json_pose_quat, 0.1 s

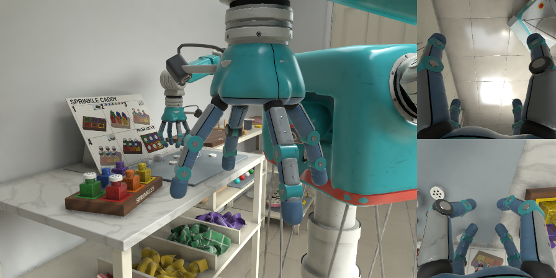R 339 -413 121, 0 0 -100, 98 19 0, 43, tips 0 -28 123, 28 0 123, 0 28 123, -28 0 123. L 393 372 240, 0 0 -100, 0 -100 0, 126, tips 0 73 123, 73 0 123, 0 -73 123, -73 0 123. Base. Camera 515 646 335, -27 -95 -18, -96 27 1
{"right": {"position": [0.339, -0.413, 0.121], "rotation": [0.000, -0.636, -0.771, 0.000], "gripper": 0.043, "thumb": [0.000, -0.028, 0.123], "index": [0.028, 0.000, 0.123], "middle": [0.000, 0.028, 0.123], "ring": [-0.028, 0.000, 0.123]}, "left": {"position": [0.393, 0.372, 0.240], "rotation": [0.000, 1.000, 0.000, -0.001], "gripper": 0.126, "thumb": [0.000, 0.073, 0.123], "index": [0.073, 0.000, 0.123], "middle": [0.000, -0.073, 0.123], "ring": [-0.073, 0.000, 0.123]}, "base": [0.000, 0.000, 0.000]}

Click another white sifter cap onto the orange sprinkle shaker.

{"right": {"position": [0.308, -0.465, 0.116], "rotation": [0.000, -0.625, -0.781, 0.000], "middle": [0.000, 0.027, 0.123]}, "left": {"rotation": [0.000, 1.000, 0.000, 0.000]}}
